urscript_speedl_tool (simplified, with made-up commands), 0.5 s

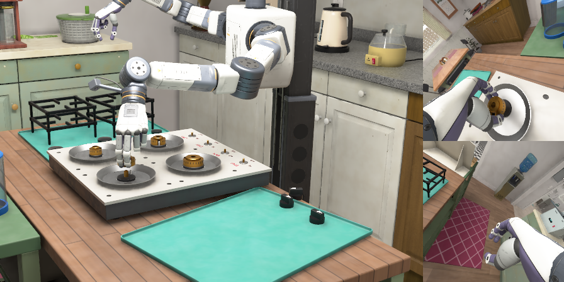R -414 360 2523, 0 100 1, -96 0 -28, 31, tips 15 24 124, 24 69 126, 6 69 125, -10 40 66, -21 39 60. L -206 515 1492, -1 100 0, -2 0 100, 37, tips 15 -18 124, 24 -70 125, 7 -71 125, -10 -43 56, -22 -42 51. Base. Camera 628, 0 30 95, 100 -1 0

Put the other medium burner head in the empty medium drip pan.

right: speedl(in_tool([0.000, 0.000, 0.000, 0.00, 0.00, 0.00]), a=5)
right: rq_move(173)
right: set_thumb([0.000, 0.000, 0.000])
right: set_index([0.000, 0.000, 0.000])
right: set_middle([0.000, 0.000, 0.000])
right: set_ring([0.000, 0.000, 0.000])
right: set_little([0.000, 0.000, 0.000])
left: speedl(in_tool([-0.001, -0.002, 0.010, -0.01, 0.00, -0.02]), a=5)
left: rq_move(194)
left: set_thumb([0.000, 0.000, 0.000])
left: set_index([0.000, 0.000, 0.000])
left: set_middle([0.000, 0.000, 0.000])
left: set_ring([0.000, 0.000, 0.000])
left: set_little([0.000, 0.000, 0.000])
set_base([0.000, 0.000, 0.000])
